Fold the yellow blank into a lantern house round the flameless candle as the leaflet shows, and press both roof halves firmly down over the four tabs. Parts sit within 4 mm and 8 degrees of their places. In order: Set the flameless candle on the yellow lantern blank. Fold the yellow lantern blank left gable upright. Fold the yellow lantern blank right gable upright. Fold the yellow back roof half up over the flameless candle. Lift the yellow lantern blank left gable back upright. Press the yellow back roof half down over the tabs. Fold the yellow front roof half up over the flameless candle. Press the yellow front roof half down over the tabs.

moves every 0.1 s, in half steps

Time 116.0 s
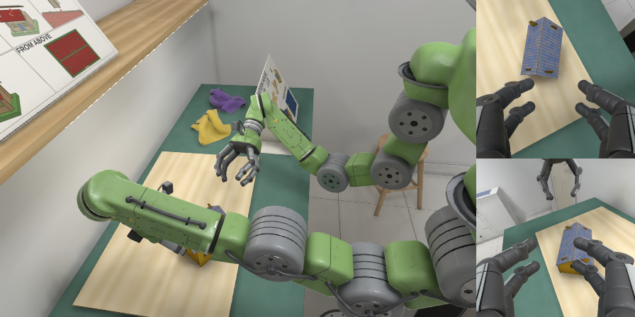C538 R486652417461543419415516549048t518468647i518532647m482532647r482468646e566665433 L453655369527590535579500439059t518538647i518463647m482462647r482537647e510613330

hold
hold
hold
hold
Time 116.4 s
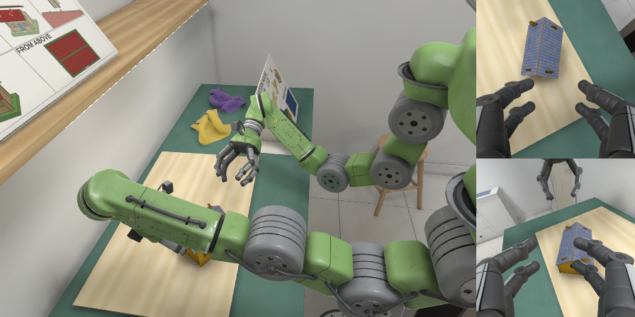C538 R486652417461543419415516549048t518468647i518532647m482532647r482468646e566665433 L453655369527590535579500439059t518538647i518463647m482462647r482537647e510613330

hold
hold
hold
hold
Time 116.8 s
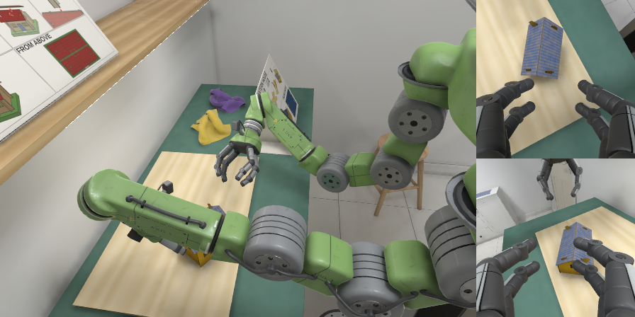C538 R486652417461543419415516549048t518468647i518532647m482532647r482468646e566665433 L453655369527590535579500439059t518538647i518463647m482462647r482537647e510613330

done
